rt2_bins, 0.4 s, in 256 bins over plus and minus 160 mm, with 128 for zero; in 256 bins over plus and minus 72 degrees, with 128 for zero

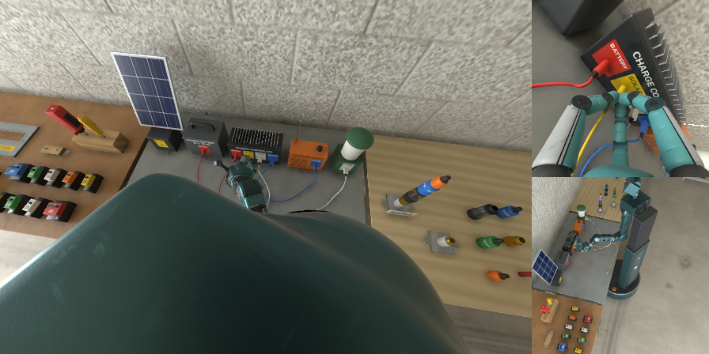R 335 374 61, 74 45 -50, 66 -61 43, 0, tips 0 -9 151, 4 2 150, -9 5 152. Base. Head 41 64. Camera 73 38 770, 33 29 -90, 66 -75 0

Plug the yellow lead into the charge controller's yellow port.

0 132 130 128 128 128 128 254 128 125 130 132 130 131 123 130 131 128 128 128 128 128
